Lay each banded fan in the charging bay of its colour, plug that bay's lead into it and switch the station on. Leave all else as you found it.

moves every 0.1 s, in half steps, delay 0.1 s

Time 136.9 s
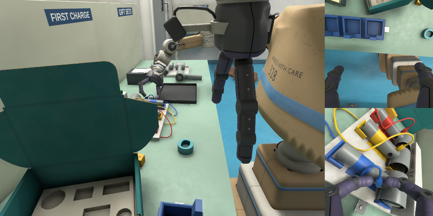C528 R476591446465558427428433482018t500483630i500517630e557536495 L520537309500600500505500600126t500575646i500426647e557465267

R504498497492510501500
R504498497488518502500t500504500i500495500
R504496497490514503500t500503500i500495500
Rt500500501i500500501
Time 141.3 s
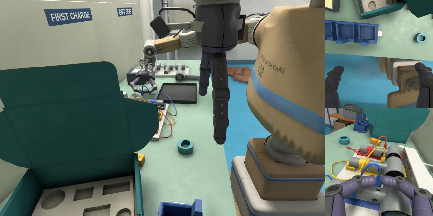C528 R472582443490535407401484505006t500488630i500511632e530534480 L515537318500600500505500600126t500575646i500426647e553465276

R500502498491502491500
R500504500488504488500
R500504500488504488500
R502502498491502491500
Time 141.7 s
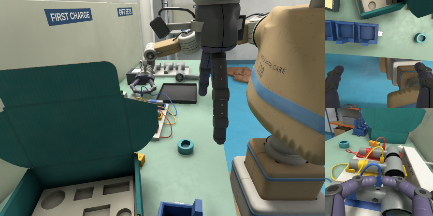C528 R471583443490529405401493508006t500488630i500511632e530538478 L515537318500600500505500600126t500575646i500426647e553465276

R504500497493502495500
hold
hold
hold
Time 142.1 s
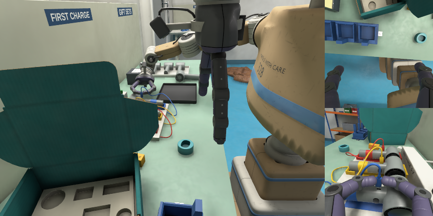C528 R471584443490526404400495509006t500488630i500511632e530539477 L515537318500600500505500600126t500575646i500426647e553465276

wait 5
R506498499
R504502499
R504504497
R503502495
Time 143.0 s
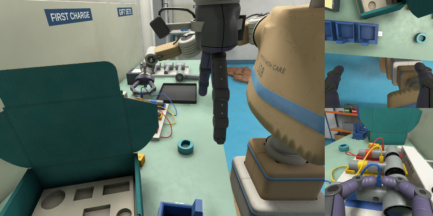C528 R471585444490526404400495509006t500488630i500511632e530540477 L515537318500600500505500600126t500575646i500426647e553465276

hold
R504498497t500511493i500482488
Rt500513491i500479485
R502498498t500515490i500476483
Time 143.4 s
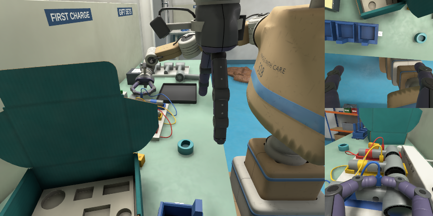C528 R471585444490526404400495509006t500488630i500511632e530540476 L515537318500600500505500600126t500575646i500426647e553465276

R500498498t500517488i500474480
Rt500519487i500471477
Rt500520485i500469474
hold
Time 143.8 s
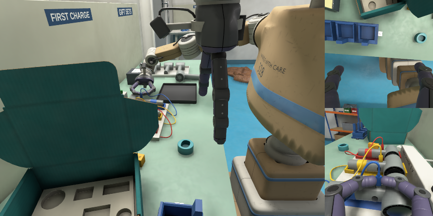C528 R471585444490526404400496509006t500488630i500511632e530541476 L515537318500600500505500600126t500575646i500426647e553465276

Rt500521484i500469473
hold
Rt500520485i500470475
R504494497t500517488i500473480
R504490497t500516489i500476482
R504484497507494505500t500514491i500477484
R508482497516490510500t500511493i500482488
R513478494527484518500t500507496i500488493
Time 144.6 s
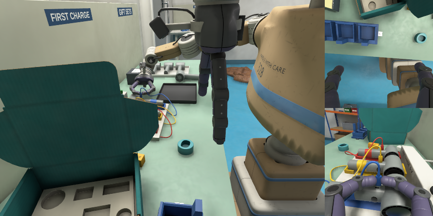C528 R470584444491528404400494507006t500488631i500511632e529539476 L515537318500600500505500600126t500575646i500426647e553465276

R519476493536478525500
R529478494540474527500t500508495i500487492
R537482493540472527500t500509494i500486491
R548486493542472526500t500510494i500485490
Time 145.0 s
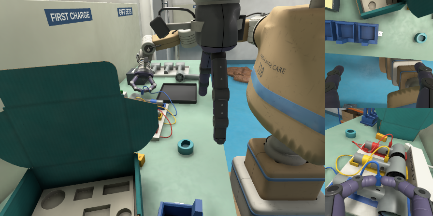C528 R473581443498548412403479490006t500488631i500510632e530527480 L515537318500600500505500600126t500575646i500426647e553465276

R553488490542472526500t500511493i500483489
R557492490542472526500i500482488e544472556
R559498490542472526500
R561502489540472527500
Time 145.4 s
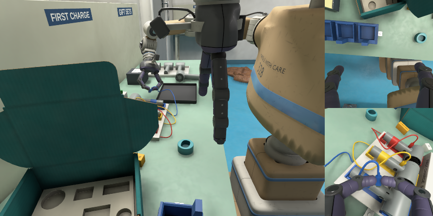C528 R485580442501575434415466460006t500488631i500510632e541518495 L515537318500600500505500600126t500575646i500426647e553465276

R561506489540472527500
R563512487540472529500t500508495i500487492
R563518487542472528500t500509494i500485491
R559522490542472526500t500506496i500490494
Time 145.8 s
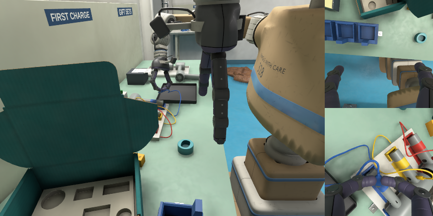C528 R497583441495591458432466435006t500488631i500510632e546515500 L515537318500600500505500600126t500575646i500426647e553465276

R555528490540472527500e492476487
R551534489540474527500e481472478
R547538491540474527500e466476460
R537542493540474525500e452476446
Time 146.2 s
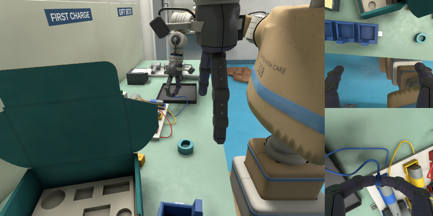C528 R507590440481597485453477415006t500488631i500510632e543510495 L515537318500600500505500600126t500575646i500426647e553465276

R527544494538474525500e443472427
R520542497533478522500e442480415
R514536498527484518500t500507496i500488493e448488418
R508526499518488514500i500490494e462496431
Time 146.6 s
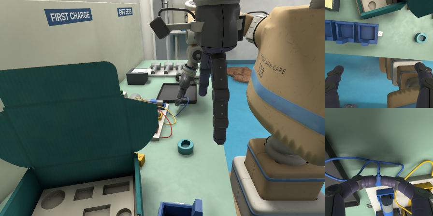C528 R512598440468595503469492405006t500488631i500510632e534506483 L515537318500600500505500600126t500575646i500426647e553465276

R504518499513492508500t500506496e473504449
R504512499507496505500e483502468
R504506499e494498485
R502502500e499496496
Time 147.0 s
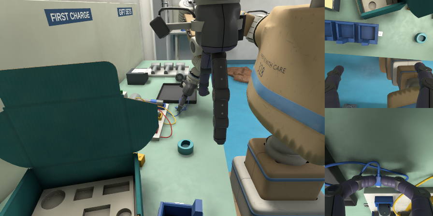C528 R512603440460591510476500403006t500488631i500510632e528506471 L515537318500600500505500600126t500575646i500426647e553465276

hold
hold
hold
hold
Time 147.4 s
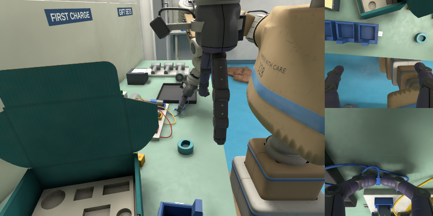C528 R512604440460591510476500403006t500488631i500510632e528505471 L515537318500600500505500600126t500575646i500426647e553465276

hold
R502500502
hold
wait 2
R494496503500502500500
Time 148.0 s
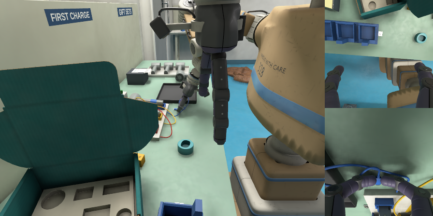C528 R512604440460591510476500403006t500488631i500510632e528506471 L515537318500600500505500600126t500575646i500426647e553465276

R489496506500506500500
R485498506500508500500
R489500506500506500500
R492500503500504500500
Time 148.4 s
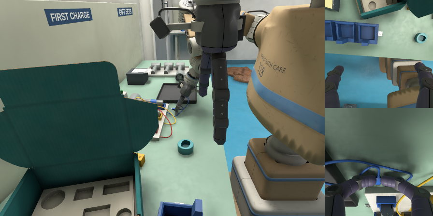C528 R509604441461591512471500404006t500488631i500510632e528506472 L515537318500600500505500600126t500575646i500426647e553465276

hold
hold
hold
R502500500t500505497i500492495
Rt500502498i500497497
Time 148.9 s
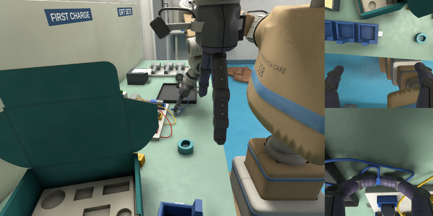C528 R509604441461591512471500404006t500488631i500510632e528506473 L515537318500600500505500600126t500575646i500426647e553465276

R502502500t500498499i500503499
R502504500t500497499i500505499
R504502499t500497500i500505500
R504500499t500497500
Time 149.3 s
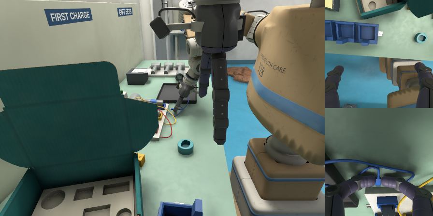C528 R509605441461591512471500404011t500486630i500513630e528507472 L515537318500600500505500600126t500575646i500426647e553465276

R506500499
Rt500500501
R504500499
hold
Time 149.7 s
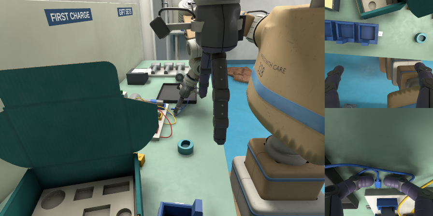C528 R509605441461591512471500404014t500484630i500515630e528507472 L515537318500600500505500600126t500575646i500426647e553465276

hold
R502500500
hold
R500498500500498500500
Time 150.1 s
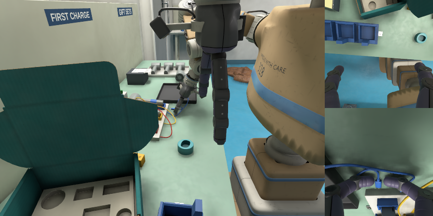C528 R509605441461591512471500404014t500485630i500515630e528507472 L515537318500600500505500600126t500575646i500426647e553465276

R498496502500496500500
R496496503500496500500
R498498502500496500500
R500500500
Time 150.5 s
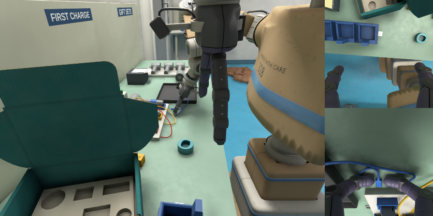C528 R509605442461591511473500404014t500485630i500515630e528507473 L515537318500600500505500600126t500575646i500426647e553465276

R502502500t500499500
hold
hold
hold
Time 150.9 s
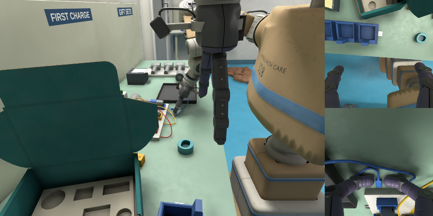C528 R509605442461591511474500404014t500485630i500515630e528507474 L515537318500600500505500600126t500575646i500426647e553465276

R500498502500496500500i500500501
R498498502500492500500
R500498500500492502500
R502500500500494502500
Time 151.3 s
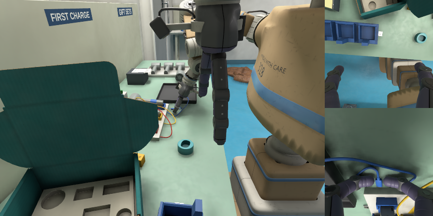C528 R508605442461591510477500403014t500484630i500515630e529507475 L515537318500600500505500600126t500575646i500426647e553465276

hold
hold
Rt500504500i500495500
R502502500t500505500
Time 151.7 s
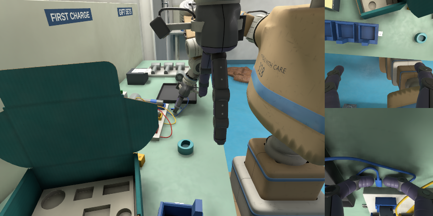C528 R508605442460591509479500402013t500485630i500514630e529508476 L515537318500600500505500600126t500575646i500426647e553465276

R502504500i500495500
Rt500502499i500495498
Rt500510494i500483490
Rt500516489i500474481
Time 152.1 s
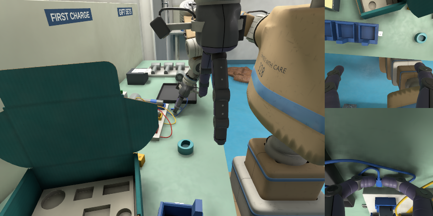C528 R508605442460591509479500402007t500488629i500511630e529508476 L515537318500600500505500600126t500575646i500426647e553465276

R504504501t500518487i500472478
hold
R504504501500500498500t500518487i500471478
hold
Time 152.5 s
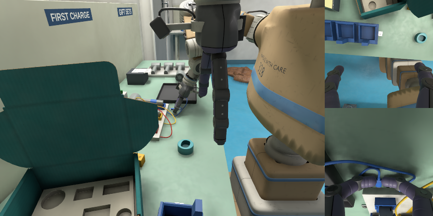C528 R508605442460591509479500402007t500488629i500512630e529508476 L515537318500600500505500600126t500575646i500426647e553465276

hold
R502492502495504497500
R502484502491508493500
R498470502484514490500t500518488i500472479
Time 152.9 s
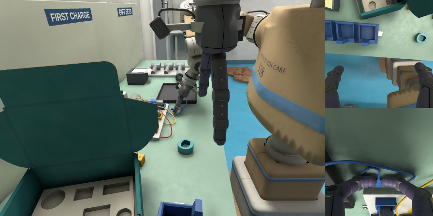C528 R508604442463593507476498403006t500488629i500511631e531507479 L515537318500600500505500600126t500575646i500426647e553465276

R496458501478518487500t500515490i500476483
R488448502471524482500t500512493i500481488
R480444503467528478500t500510494i500484490
R472444504464530477500
